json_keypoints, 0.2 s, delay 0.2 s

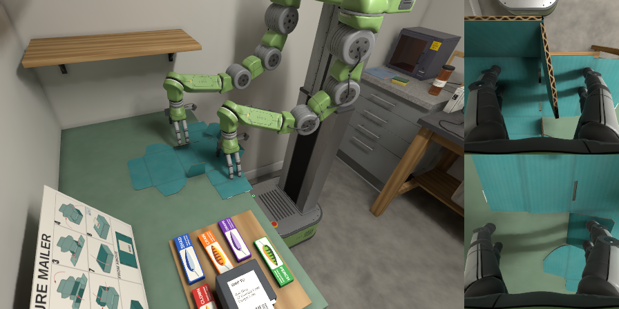R 593 -184 868, 0 -9 -100, 4 99 -9, 126, tips 19 -81 143, 18 79 144, -18 80 143, -18 -79 143. L 462 90 835, -1 0 -100, 3 100 0, 126, tips 19 74 147, 18 -74 147, -18 -75 146, -18 75 146. Base. Camera 830 804 1550, -37 -68 -64, -89 44 4
{"right": {"points": [593.1, -172.8, 987.3, 590.0, -256.7, 874.7, 595.6, -111.4, 861.0], "thumb": [18.6, -80.7, 142.8], "index": [18.4, 78.5, 143.7], "middle": [-18.4, 80.4, 142.6], "ring": [-18.4, -79.4, 143.3]}, "left": {"points": [462.8, 89.7, 954.6, 464.4, 162.9, 834.7, 459.6, 16.9, 834.5], "thumb": [18.5, 73.7, 147.2], "index": [18.4, -74.2, 146.6], "middle": [-18.4, -74.8, 146.4], "ring": [-18.4, 74.7, 146.2]}, "base": [0.0, 0.0, 0.000]}

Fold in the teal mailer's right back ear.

{"right": {"points": [587.2, -135.2, 968.3, 584.0, -215.3, 855.1, 589.3, -76.7, 842.6], "thumb": [18.6, -68.6, 146.2], "index": [18.4, 66.6, 146.6], "middle": [-18.4, 62.4, 147.0], "ring": [-18.4, -65.7, 146.5]}, "left": {"points": [462.0, 89.4, 947.5, 463.1, 157.9, 827.4, 457.9, 20.8, 827.5], "thumb": [16.6, 69.7, 148.2], "index": [18.4, -71.2, 147.5], "middle": [-18.4, -73.8, 146.7], "ring": [-18.4, 70.7, 148.2]}}
